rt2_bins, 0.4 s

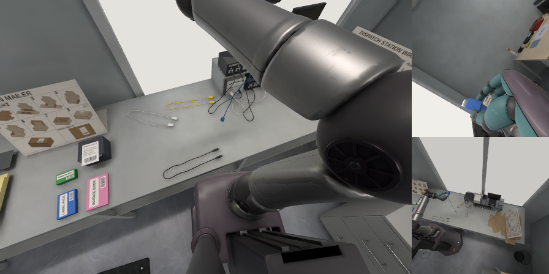R 480 -81 671, 84 -55 6, -55 -84 0, 7, tips 16 31 124, 16 63 125, 7 45 62, -10 43 56, -22 42 51. Base. Head -6 61. Camera 6 147 752, 48 -5 -87, -11 -99 0

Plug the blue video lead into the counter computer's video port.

0 101 86 127 131 132 95 255 128 128 128 128 128 128 128 128 128 128 128 128 128 128 128 128 128 128 128 128
